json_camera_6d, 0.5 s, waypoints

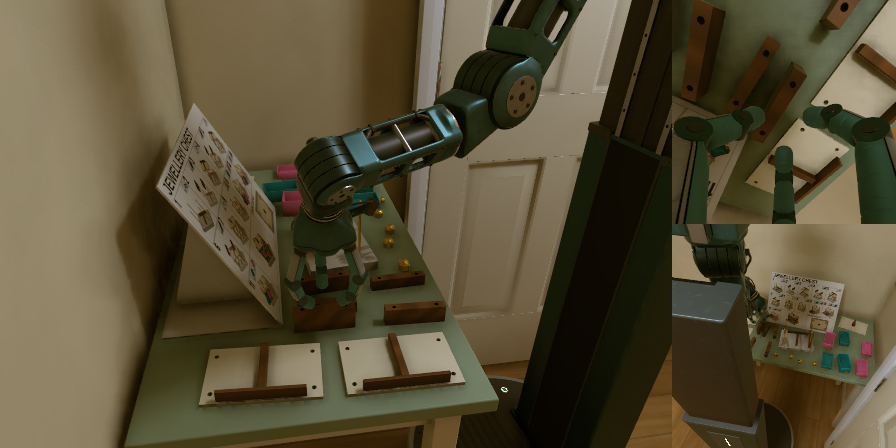R -18 105 734, 1 87 49, 14 48 -86, 41, tips 0 -29 153, 25 14 152, -24 14 152. Base. Camera 1331, -1 -87 -49
{"arm": {"position": [-0.018, 0.105, 0.734], "rotation": [0.989, -0.077, 0.123, 0.145, 0.485, -0.863], "gripper": 0.041, "thumb": [0.000, -0.029, 0.153], "index": [0.025, 0.014, 0.152], "middle": [-0.024, 0.014, 0.152]}, "base": [0.000, 0.000, 0.000]}

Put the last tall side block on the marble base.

{"arm": {"position": [-0.018, 0.139, 0.755], "rotation": [0.989, -0.077, 0.123, 0.145, 0.485, -0.863], "gripper": 0.040, "thumb": [0.000, -0.029, 0.153], "index": [0.025, 0.014, 0.152], "middle": [-0.024, 0.014, 0.152]}, "base": [0.000, 0.000, -0.001]}
